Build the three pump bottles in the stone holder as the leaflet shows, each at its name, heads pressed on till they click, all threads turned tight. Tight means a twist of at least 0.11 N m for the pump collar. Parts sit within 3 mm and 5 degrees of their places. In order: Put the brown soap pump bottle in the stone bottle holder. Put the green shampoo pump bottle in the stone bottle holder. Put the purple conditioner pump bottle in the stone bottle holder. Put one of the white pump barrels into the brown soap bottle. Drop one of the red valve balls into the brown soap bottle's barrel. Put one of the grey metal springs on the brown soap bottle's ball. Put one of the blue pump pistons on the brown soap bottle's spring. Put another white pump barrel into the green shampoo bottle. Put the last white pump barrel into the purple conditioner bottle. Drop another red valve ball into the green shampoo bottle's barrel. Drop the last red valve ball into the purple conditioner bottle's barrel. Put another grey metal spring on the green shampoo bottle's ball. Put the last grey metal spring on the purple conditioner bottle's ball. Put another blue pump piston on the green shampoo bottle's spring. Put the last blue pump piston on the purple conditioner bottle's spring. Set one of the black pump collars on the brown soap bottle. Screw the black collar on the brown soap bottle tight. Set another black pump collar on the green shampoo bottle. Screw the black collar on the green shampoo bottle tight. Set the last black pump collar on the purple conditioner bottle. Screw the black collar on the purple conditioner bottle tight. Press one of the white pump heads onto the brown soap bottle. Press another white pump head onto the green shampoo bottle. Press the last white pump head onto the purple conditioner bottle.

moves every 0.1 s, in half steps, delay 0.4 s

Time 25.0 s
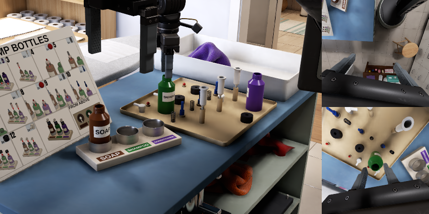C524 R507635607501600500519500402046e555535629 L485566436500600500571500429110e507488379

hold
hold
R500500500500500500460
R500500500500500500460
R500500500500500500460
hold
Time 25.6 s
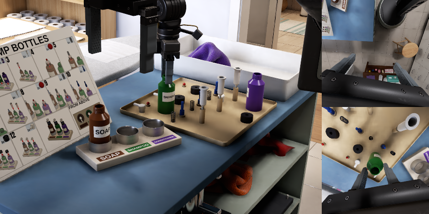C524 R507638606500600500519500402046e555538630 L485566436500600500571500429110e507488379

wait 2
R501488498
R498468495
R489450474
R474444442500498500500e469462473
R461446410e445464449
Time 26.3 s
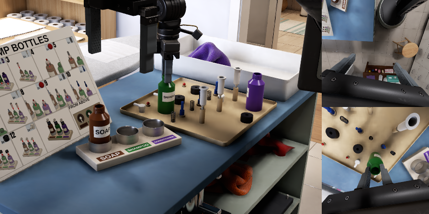C524 R507638606500600500519500402027e555538629 L485566436500600500571500429110e507488379

R451452389e435468435
R446460378501498498500
R446466378
R446474378500498500500
R448482379499498502500
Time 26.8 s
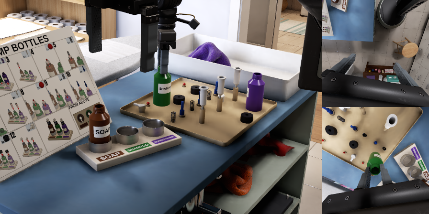C524 R503627596499600500520500402027e550531625 L485566437500600500571500429110e507488379

R450490387499498502500e445496402
R456500398
R467514424
R481528454
R491530482
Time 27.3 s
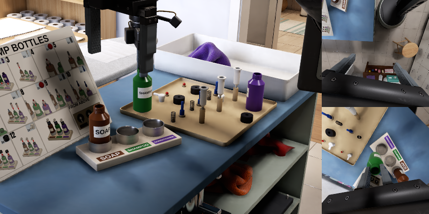C524 R489619565500600500521500402027e532528602 L485566436500600500571500429110e507488379

R499522497
R501510503
hold
hold
hold
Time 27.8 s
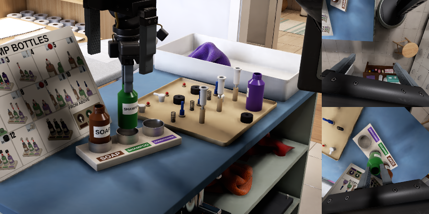C524 R481623548500600500522500402027e524531586 L484566436500600500571500429110e507488379

R500500500
hold
R500502500
R501506498
R501508498
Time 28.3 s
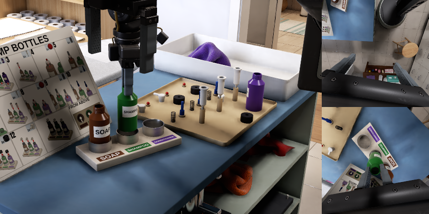C524 R481625548500600500522500402027e524532586 L485566436500600500571500429110e507488379

R501510498
R500510500
R500512500
R499512502
R500512500
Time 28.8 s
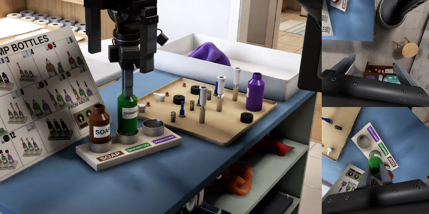C524 R481626548500600500522500402027e523533586 L485566436500600500571500429110e507488379

R500510500
R502510501
R502510501
R500512500
R500512500
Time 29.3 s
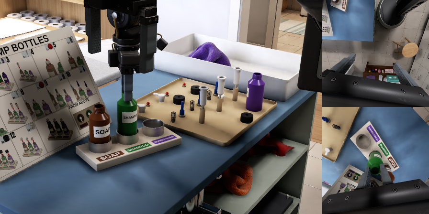C524 R481629548500600500522500402027e523536585 L485566436500600500571500429110e507488379

R500510500
R500510500
R500510500
hold
R500500500
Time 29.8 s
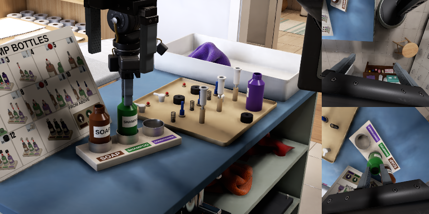C524 R481632548500600500522500402027e523537585 L485566436500600500571500429110e507488379

hold
R500500500
hold
hold
hold
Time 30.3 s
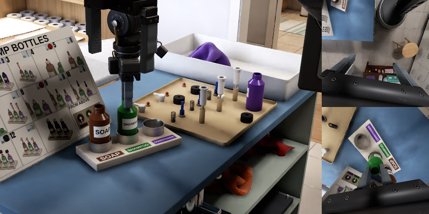C524 R481633548500600500522500402027e523538585 L485566436500600500571500429110e507488379

R502500501500500500519
hold
R500500500
hold
R501498498
R502480501
R504458502
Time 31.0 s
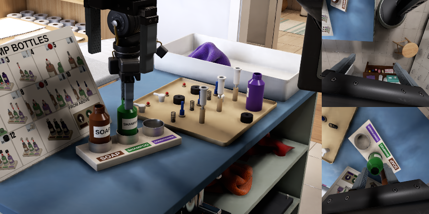C524 R481633548500600500522500402046e523538585 L485566436500600500571500429110e507488379

R521446515500496500500
R548450534500492500500
R576462557500480500500
R597474573498470499500e553468597
R611486582499462497500
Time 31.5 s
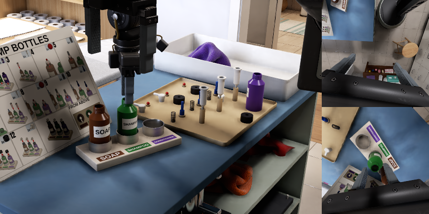C524 R482628548500600500522500402046e523536586 L484566436500600500571500429110e507488379

R613492581501460498500
R613498581501460498500
R613500578501458498500
R613504578499458497500
R613508581499458497500e600500585
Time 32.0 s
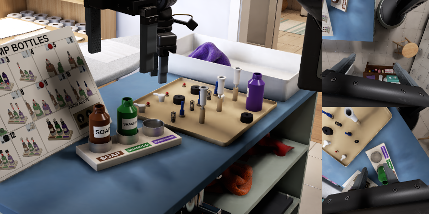C524 R503620564500600500543500410046e534527607 L485566437500600500571500429110e507488379

R613510583500458500500e608504578
R612510580500460500500e614508570
R613512578501460498500
R613514578501458498500
R607518580501460498500
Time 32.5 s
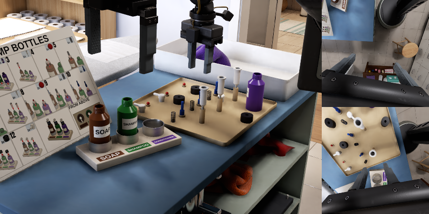C524 R532621584500600500573500431046e557527630 L485566436500600500571500429110e507488379

R601518584500462500500
R591520572500472500500
R582520558500480500500
R561520538501490498500
R540520523
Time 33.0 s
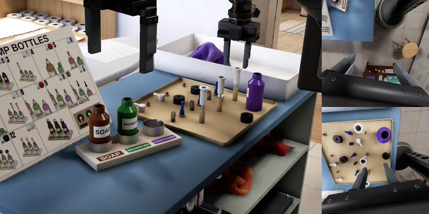C524 R560625604500600500592500461046e590531646 L485566436500600500571500429110e507488379

R520516508
R508512502
R500506500
hold
hold
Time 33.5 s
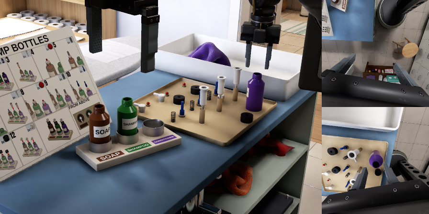C524 R576630615500600499596500473046e620538649 L485566436500600500571500429110e507488379

hold
R500500500
R500508500500498500500
R499526497
R499536497
R498532499
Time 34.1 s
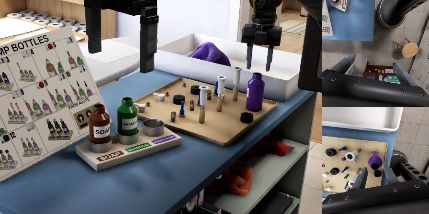C524 R576631615500600500596500472046e621539649 L485566436500600500571500429110e507488379

R500520500
hold
hold
hold
R500500500502500501500
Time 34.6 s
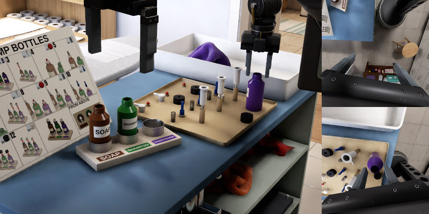C524 R576637615500600500596499473046e618541649 L485566436500600500571500429110e507488379

R500500500502500501460
R500500500500500500460
R500500500500500500460
R500500500500500500460e496492503
R500500500500500500471
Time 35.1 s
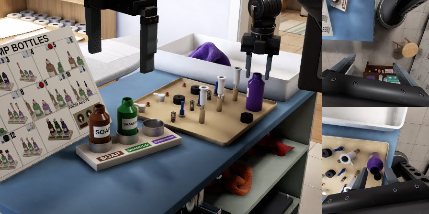C524 R576638615500600500596500473046e618541649 L485566436500600500571500429110e507488379

hold
R500496500
R498480504
R496458507
R489424517
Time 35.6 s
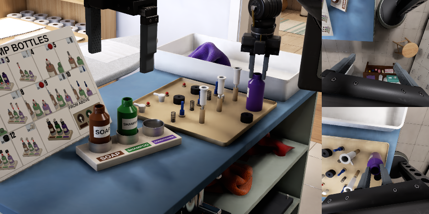C524 R576638615500600500596500473026e617540649 L485566436500600500571500429110e507488379

R485400524
R486406522
R491426513
R494440508e502466496
R492444507e501456498
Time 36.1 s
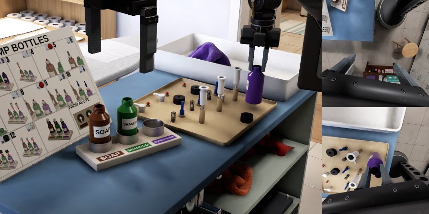C524 R575630617500600500596500473026e621538649 L485566437500600500571500429110e507488379

R487444503500498500500e494446495
R479450489500494500500e478446495
R454462467500474500500
R427476445500452500500
R417490430501428498500
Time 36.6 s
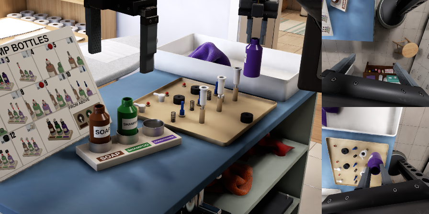C524 R573610621500600500596501473026e624530648 L485566436500600500571500429110e507488379

R419496422498412499500
R426500417497404501500e376460465
R433502416497402501500
R432504418499400502500
R427506424499402502500
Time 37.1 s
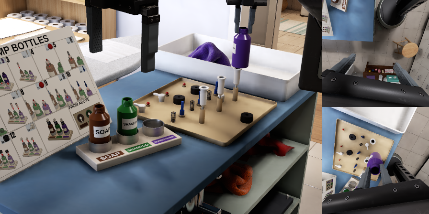C524 R560602611500600501600500503026e605514646 L485566436500600500571500429110e507488379

R416506432499404502500e398492445
R412510434497404501500e406496442
R411512436498402499500e409500437
R415514438500402500500e414506435
R414518440499402502500e419508434
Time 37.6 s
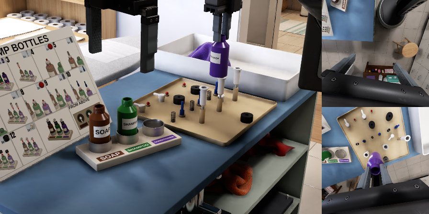C524 R542603591500600501563499578026e574507635 L485566436500600500571500429110e507488379

R416522441499404502500e425512432
R416530441499402502500e428516429
R419538443499406502500e434522428
R427550449499424502500
R439558457499444502500
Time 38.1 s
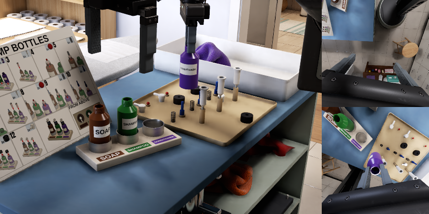C524 R519606575501600500482500598026e551507619 L485566436500600500571500429110e507488379

R462556474499470502500
R483550489
R497532501499498502500
R501518503
hold
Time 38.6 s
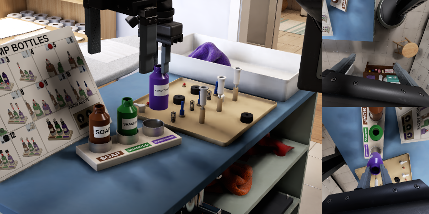C524 R500616562501600500422501562026e534514602 L484566436500600500571500429110e507488379

hold
R500500500
hold
hold
R502500501
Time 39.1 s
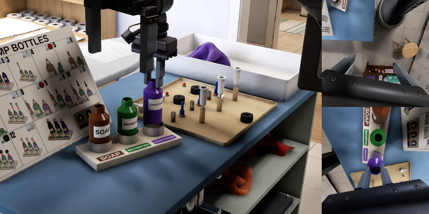C524 R498624560500600499418500558026e531520599 L485566437500600500571500429110e507488379

R502504501
R502508501
R500510500
R500510500
R500510500
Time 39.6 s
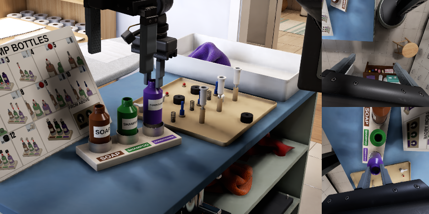C524 R498624560500600499418500558026e531520599 L485566436500600500571500429110e507488379

R502512501
R502512501
R500512500
R500512500
R501512498
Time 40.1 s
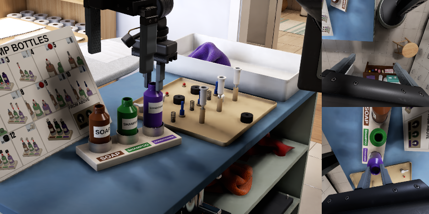C524 R498627560500600499418500558026e531522599 L485566436500600500571500429110e507488379

R501510498
R500510500
R500512500
R500512500
R500512500
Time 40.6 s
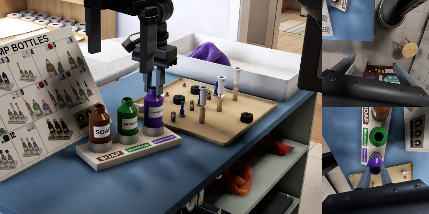C524 R498630561500600499418500558026e530524599 L485566436500600500571500429110e507488379

R500508500
R500500500
hold
hold
hold
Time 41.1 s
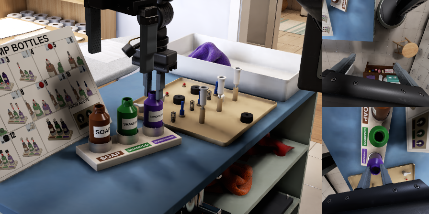C524 R498633560500600499418500558026e530527599 L485566436500600500571500429110e507488379

hold
hold
R500500500500500500518
hold
hold
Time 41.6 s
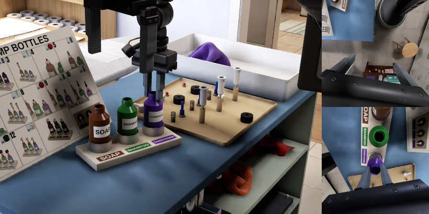C524 R498633560500600499418500558026e530527599 L485566436500600500571500429110e507488379

hold
hold
R500484500
R502464501
R518450514
R543452531502502501500
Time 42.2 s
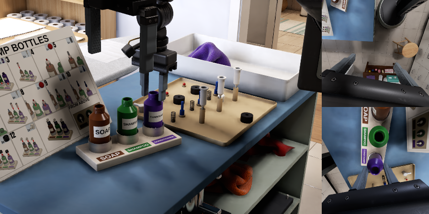C524 R498633560500600499418500558044e530527599 L485566436500600500571500429110e507488379

R570462556
R591478572500504500500
R605494581499504497500
R605508581499504497500e582516594
R592520570501504498500e576530584
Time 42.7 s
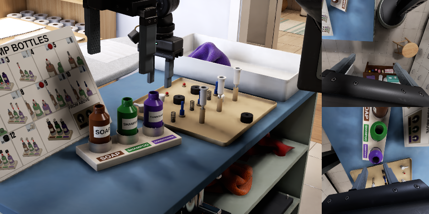C524 R505623566499600500419499559044e536518607 L484566436500600500571500429110e507488379

R576528557500504500500e568540569
R551534540e549546548
R529536522e528548528
R512530511501500498500
R503518504
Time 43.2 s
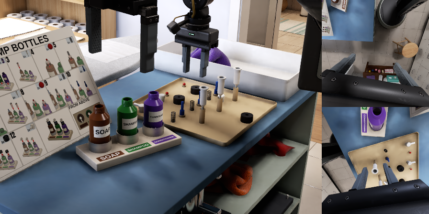C524 R528624583500600500421500561044e552521625 L485566437500600500571500429110e507488379

hold
R501502498
hold
hold
hold
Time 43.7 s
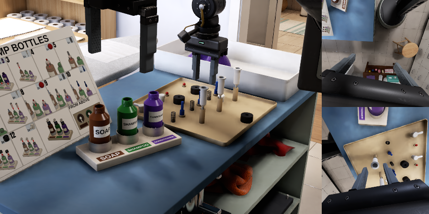C524 R533631588500600500421500562044e559530632 L485566436500600500571500429110e507488379

R502516501
R502532501
R504532502
R502522501500502500500
hold
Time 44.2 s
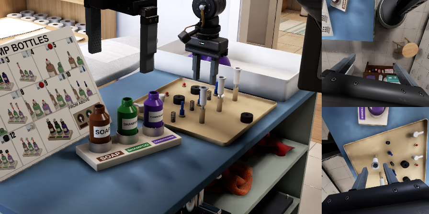C524 R533631588500600500421500562044e559530632 L485566436500600500571500429110e507488379

hold
hold
R500500500
hold
R500500500500500500460
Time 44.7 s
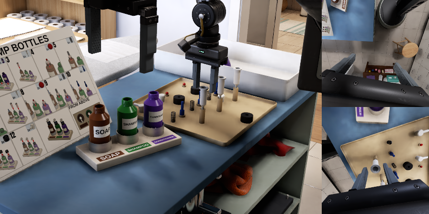C524 R534637588500600500422500562044e559534632 L485566436500600500571500429110e507488379

R500500500500500500460
R500500500500500500460
R500500500500500500463
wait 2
R500490500
R500472500
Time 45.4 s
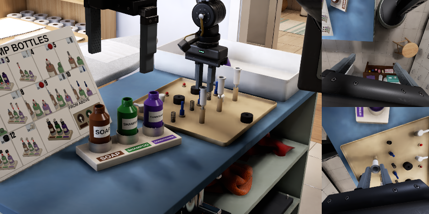C524 R534637588500600500422500562026e559534632 L485566436500600500571500429110e507488379

R500454500
R500446500
R497440496
R492432494e504444493
R474424480
R449418463
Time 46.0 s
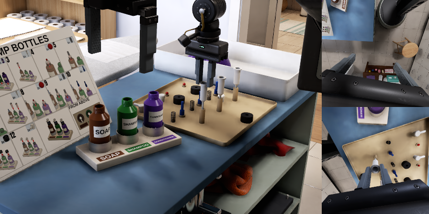C524 R534632588500600500422500562026e560531633 L485566436500600500571500429110e507488379

R427420445
R410428434
R404442428
R401450426e432464413
R397456424e435468408
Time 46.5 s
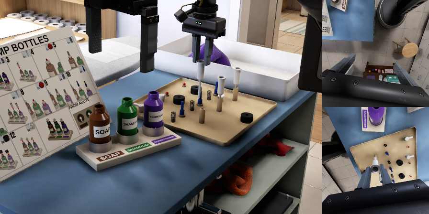C524 R529615584500600500422500562026e558517629 L485566437500600500571500429110e507488379

R398462423
R396468422
R395474421
R395482421
R397492424
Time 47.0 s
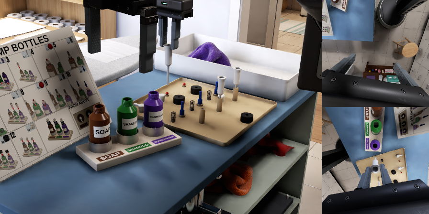C524 R505600566501600500422501562026e542507609 L485566436500600500571500429110e507488379

R405502431
R418516440
R441526458
R465534477
R484532492
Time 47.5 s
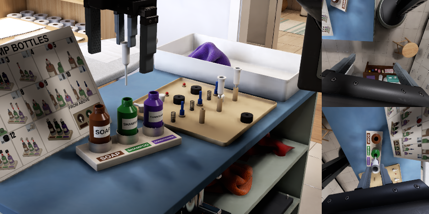C524 R478594547501600500422501562026e527507580 L485566436500600500571500429110e507488379

R496524500
hold
R501504503
hold
hold
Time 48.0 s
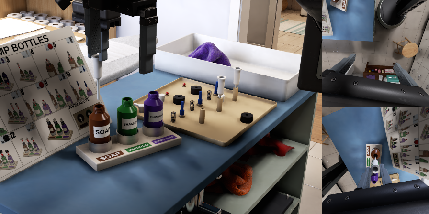C524 R465600536501600500422501562026e521515560 L484566436500600500571500429110e507488379

hold
R502522501
R502548501
R502570501
R499572502
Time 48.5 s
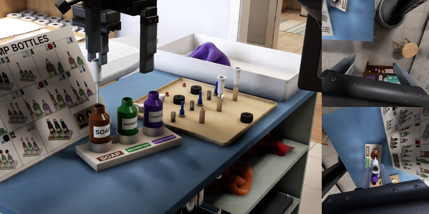C524 R464601536500600500422500562026e521516560 L485566436500600500571500429110e507488379

R500562500
R500548500
R501546498
R500550500
R502548501
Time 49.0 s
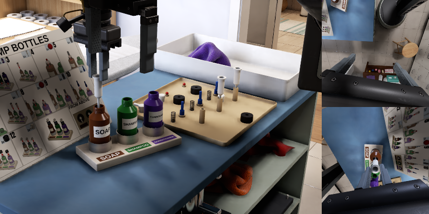C524 R465613537500600500422501562026e519524561 L485566436500600500571500429110e507488379

R500538500
R498520499
hold
hold
hold
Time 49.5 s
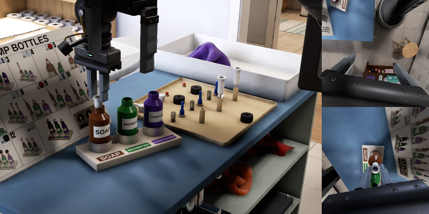C524 R465626537500600500422500562026e518533560 L485566436500600500571500429110e507488379

hold
hold
R501502503
R502504501
R500504500
